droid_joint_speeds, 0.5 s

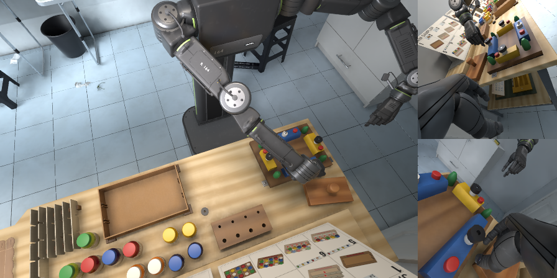R joints 68 -18 -69 13 95 -62 -77, 570 135 37, 1 0 -100, -8 100 0, 10, tips 13 24 104, 13 56 105, 6 37 62, -8 34 55, -18 33 50. L joints 79 76 -104 72 136 -56 -85, 473 466 75, 0 0 -100, -51 86 0, 26, tips 13 -12 105, 13 -65 105, 5 -37 62, -8 -33 55, -18 -33 50. Torso joints 676. Base. Camera 695 -289 845, -42 14 -90, 33 94 -1

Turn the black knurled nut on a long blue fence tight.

[-0.01, 0.45, -0.53, 0.95, 0.02, 0.45, 1.04, 1.00, 0.000, 0.008, 0.000, 0.001, -0.014, 0.000, 0.000, 0.000, 0.000, 0.000, 0.000, 0.000, 0.000, 0.000, 0.000, 0.00, 0.00, 0.00, 0.00, 0.00, 0.00, 0.00, 0.68, 0.000, 0.000, 0.000, 0.000, 0.000, 0.000, 0.000, 0.000, 0.000, 0.000, 0.000, 0.000, 0.000, 0.000, 0.000, -0.002, 0.000, 0.000, 0.000]
